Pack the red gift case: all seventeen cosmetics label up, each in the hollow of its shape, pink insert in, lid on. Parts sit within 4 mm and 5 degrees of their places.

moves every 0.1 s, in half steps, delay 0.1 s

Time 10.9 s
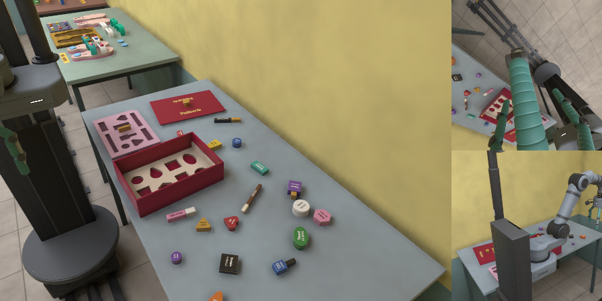C539 R390602348501600500414500450128e360521398

hold
B501500502
B503500507
B506500513
B510500520
B514500527
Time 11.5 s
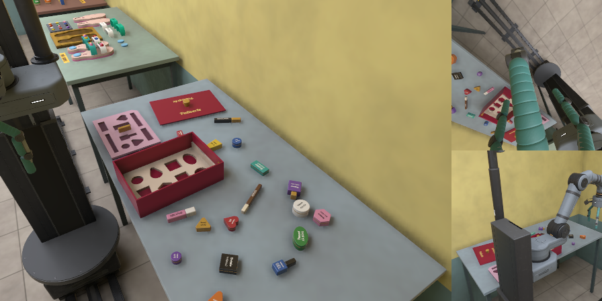C539 R394602348501600500415500447128e362521398

B518500534
B521499540
B525498546
B528497552
B532496557
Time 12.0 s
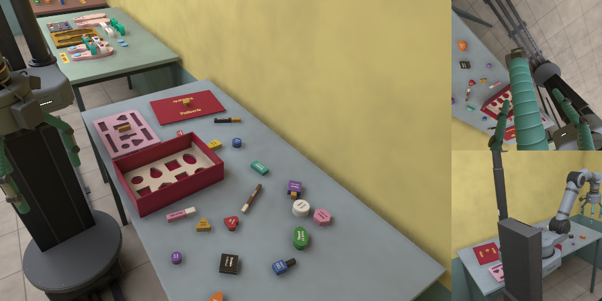C539 R417602351501600500424500436128e377521396

B536494562
B539491567
B542489571
B544486574
B546481577
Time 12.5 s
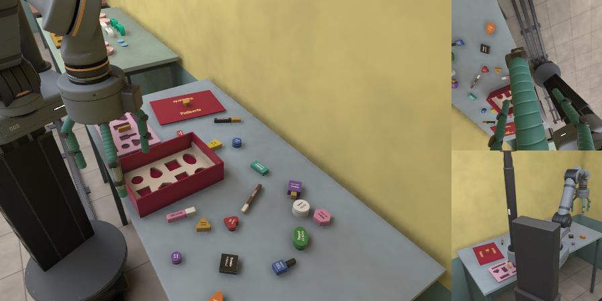C539 R449602359501600500439500420128e402521394

B548478580
B549475582
B549470584
B547466585
B545464585
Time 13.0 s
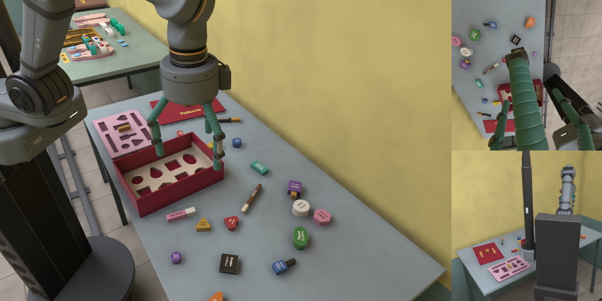C539 R489602376500600500469500405128e431521393

B543461586
B540459585
B537457584
B532456582
B528456580
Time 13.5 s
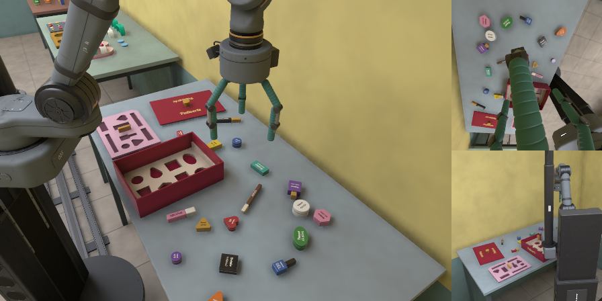C539 R513602396500600500500500400128e452521395

B525458577
B521459574
B516461570
B513463566
B510466561
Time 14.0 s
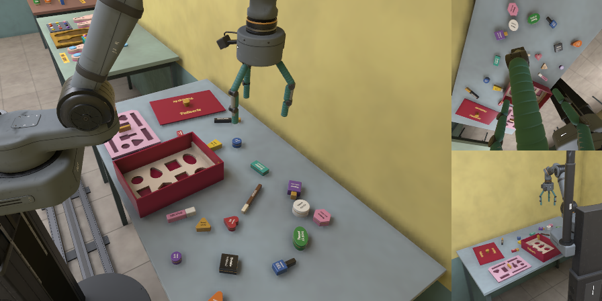C539 R520603414500600500525500403128e463521398

B507469556
B506473551
B504477545
B502480539
B501484532
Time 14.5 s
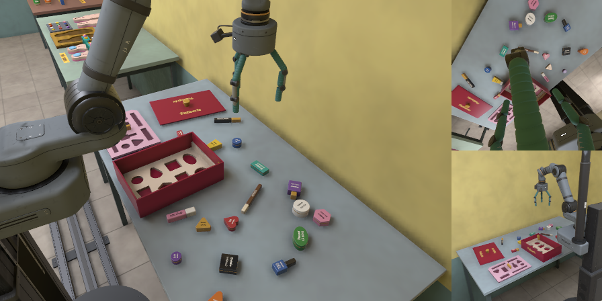C539 R518602428500600500544500410128e465521401

B501487526
B501491519
B500494513
hold
hold
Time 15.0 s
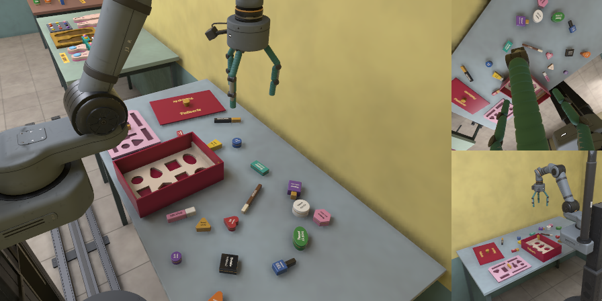C539 R514602434500600500553500415128e465521403

hold
hold
hold
hold
R500502500
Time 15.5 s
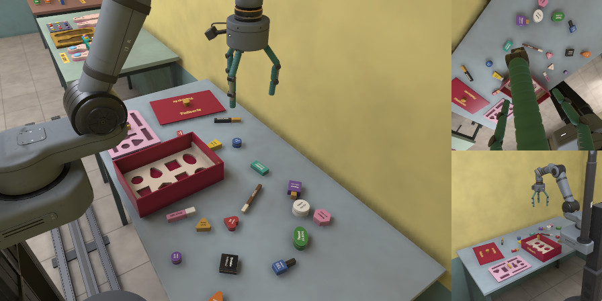C539 R514602434500600501552500415128e465521403

R500512500e500512500
R500528500e500528500
R500542500e500540500
R500552500e501544502
R500552500e500544500
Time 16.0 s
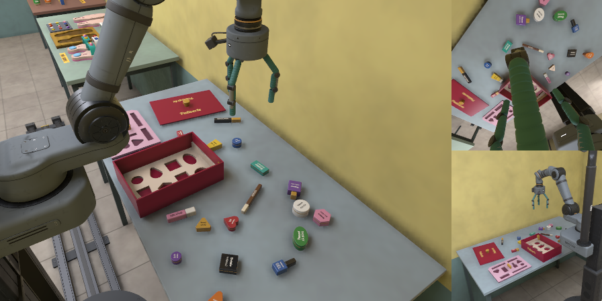C539 R514608434500600501552500415128e465526403

R500546500e500544500
R500542500e500542500
R500540500e500542500
R500540500e500542500
R500540500e500542500
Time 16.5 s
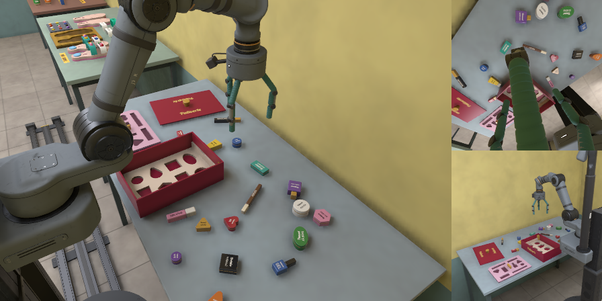C539 R514622434500600501552500415128e465537403

R500532500e499542498
R500518500e499530498
hold
hold
hold
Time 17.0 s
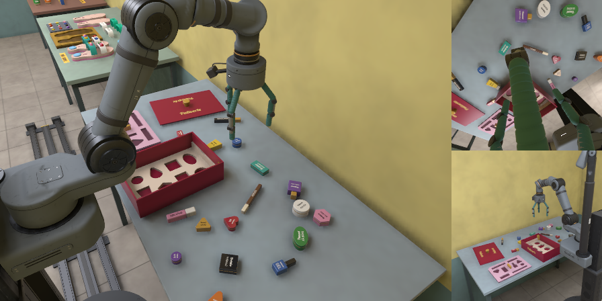C539 R514627434500600501552500415128e465546403

hold
R502502499
R514500498500504500500
R530500497500510500481
R556504493500524500500
R580510488499538498460
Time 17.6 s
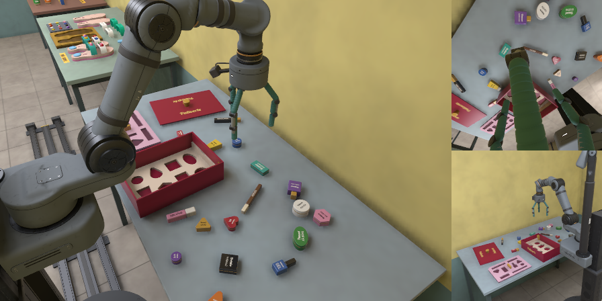C539 R516627434500600501551500414128e467547403

R600520486501554498460
R608532484501564498460
R602550485501562498460
R591564489501552498462
R577580491501540496500
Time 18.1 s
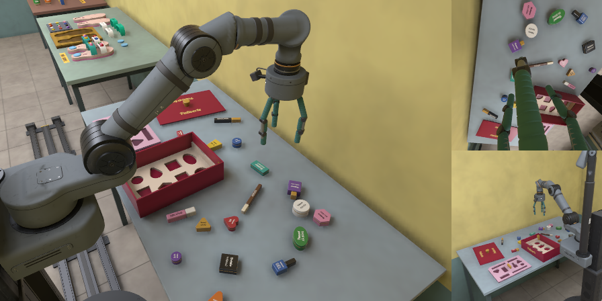C539 R542634430501600500503500400091e488565406

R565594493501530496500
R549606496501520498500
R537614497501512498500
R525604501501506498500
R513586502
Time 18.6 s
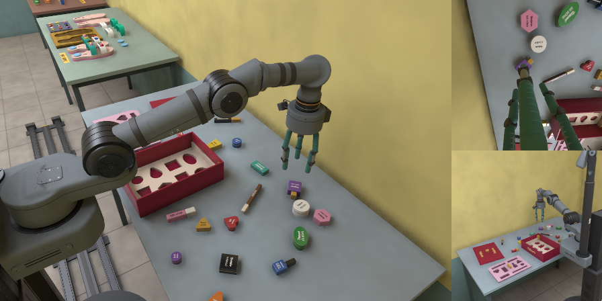C539 R557660427501600500477500403063e501589406

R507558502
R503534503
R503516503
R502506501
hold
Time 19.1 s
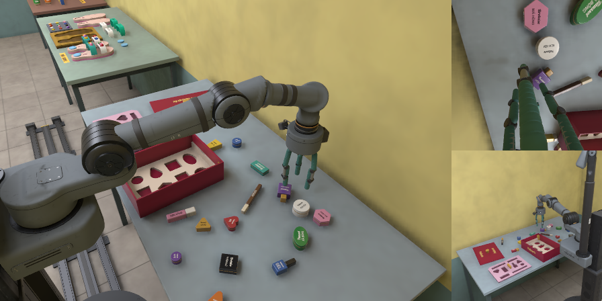C539 R559674427502600500476501403063e502595407

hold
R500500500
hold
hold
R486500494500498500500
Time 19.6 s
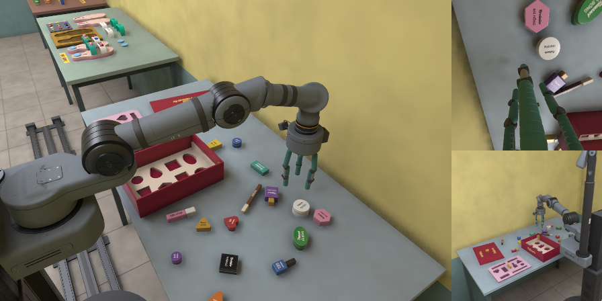C539 R559675427502600501476501403063e502595407

R467500487500494500500
R444498482499488502500
R432498475499484504500
R443500478499488504500
R462500484499494502500
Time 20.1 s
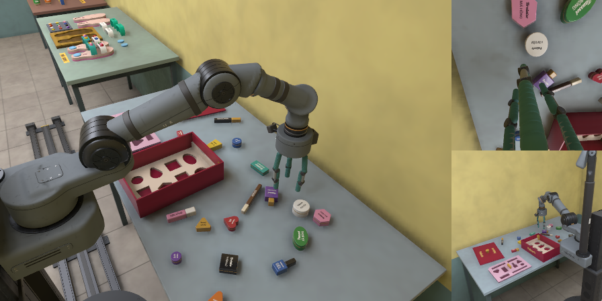C539 R551674425502600501483501402063e496579407

R481502493e487494506
R491502497e494502506
hold
R500500500
hold
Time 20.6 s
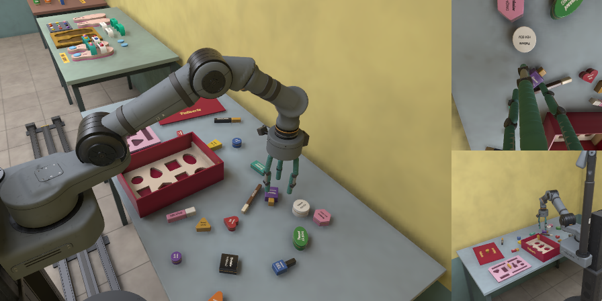C539 R543675422500600500487500401063e492575407

hold
hold
R490500495
R481500491
R478500490
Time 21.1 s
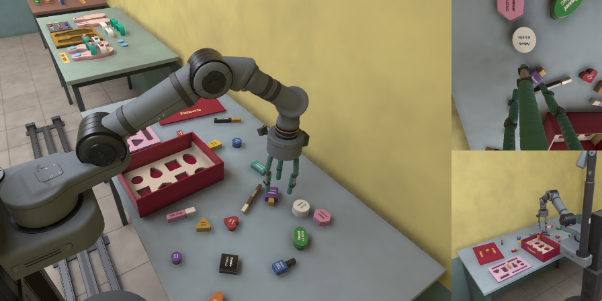C539 R543675421500600500487500401063e492575407

R481500491
hold
hold
R500500500
hold
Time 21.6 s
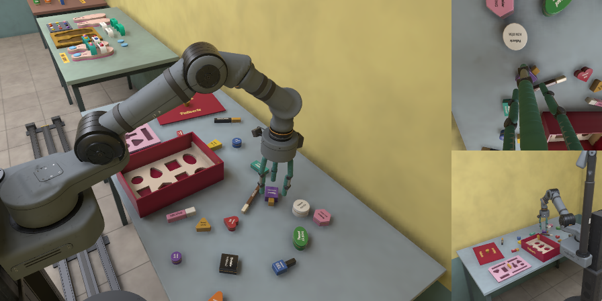C539 R539675420500600500487500401063e489572407

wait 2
R498510501
R496518501500502500500
R497522503
R499522502
R500518500
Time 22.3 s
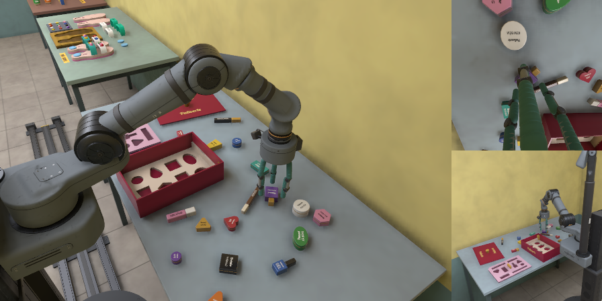C539 R539677420500600500486500401063e490573407

R500514500500500500483
hold
R500502500
hold
hold
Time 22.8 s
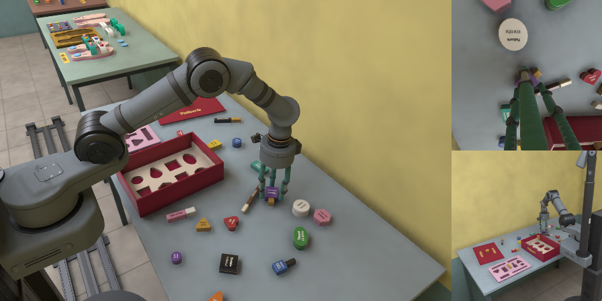C539 R539681420500600500486500401051e491575408

hold
R500498500500500500494
R500486500
R500470500
R500448500
R498432501
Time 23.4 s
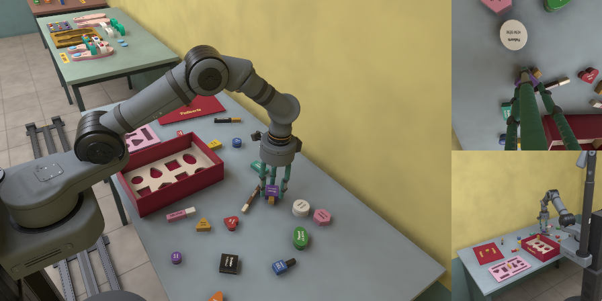C539 R539678420500600500486500401050e490573407

R485434505501498502500
R465448509499494502500
R432460517498484501500
R403468525498476501500
R384474531498468501500
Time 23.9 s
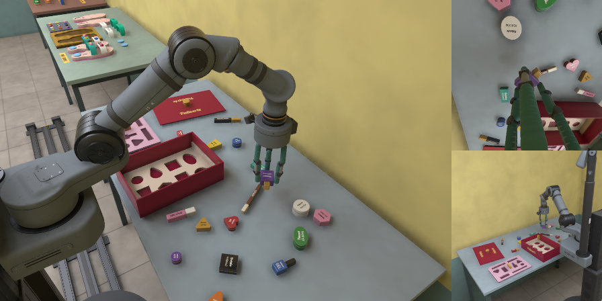C539 R531663422500600500492500400050e481561408

R376482532499462502500
R372488533499456504500
R372492533499454504500
R372494533501456502500
R374496532501458502500
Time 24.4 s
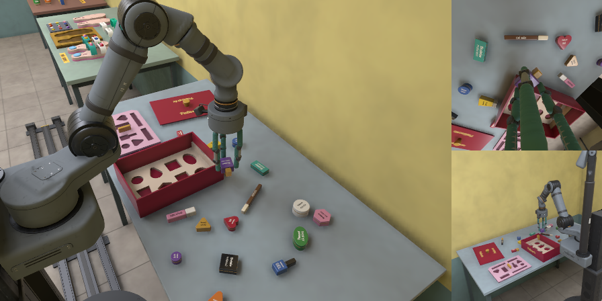C539 R499658431501600500527500404050e457547413

R382498530499464502500
R397504525499472502500
R424524519499482502500
R450544513501490502500
R473562508
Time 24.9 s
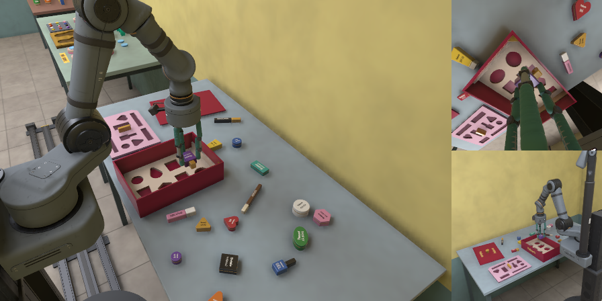C539 R470660439501600499554499416050e438542417

R490570503
R498556501
R500534500
R499514498
hold
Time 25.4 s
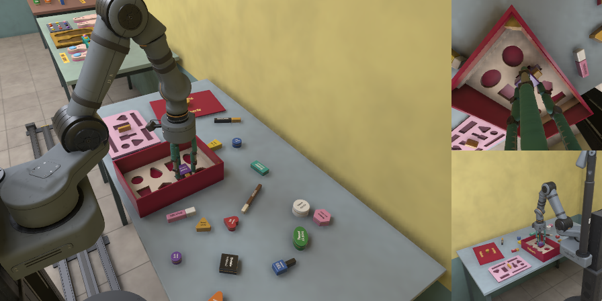C539 R467675440500600500555500417050e446548425

R500500500
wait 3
R500500500
R501504498
R501508496
R500510494
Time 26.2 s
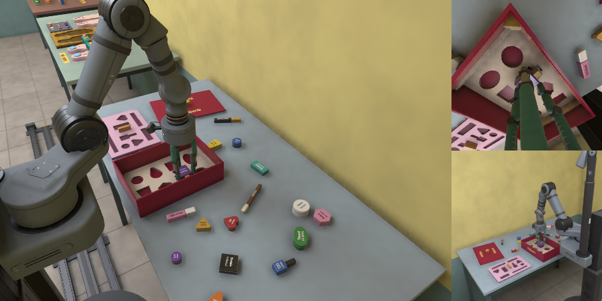C539 R467676439500600500555500417050e446549425

R501510496
R499510498
R500510500
R500510500500498500500
R500508500
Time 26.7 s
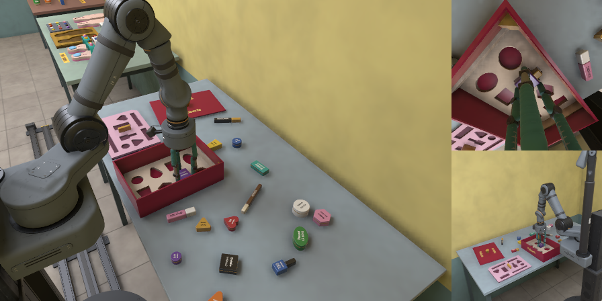C539 R467679439500600500555500417050e449550426

hold
hold
hold
R500500500500500500510
R500500500500500500508
hold
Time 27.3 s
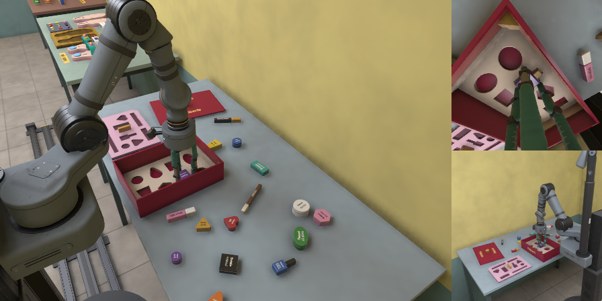C539 R467680439500600500556500417050e449551427

hold
R500494500
R500482500
R500468500
R499456498
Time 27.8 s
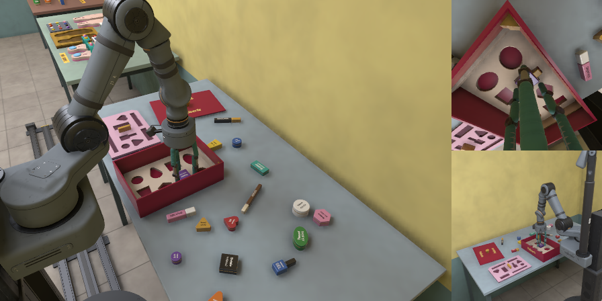C539 R467677439500600500556500417058e448550426

R501444498
R505434494
R511436476500502500500
R523448447500504500500
R539464417499506502503
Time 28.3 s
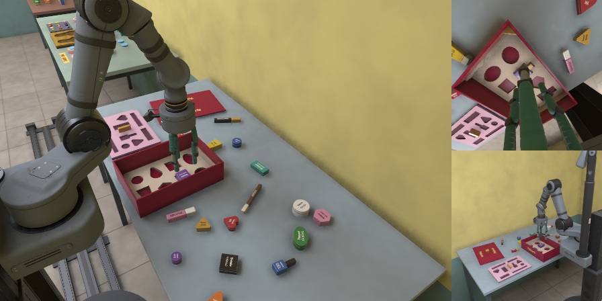C539 R468661435501600500555500417058e438542416

R551482394499508502500
R557494384500510500505
R556500382500510500500
R556504382498510501503
R556508381498512501500
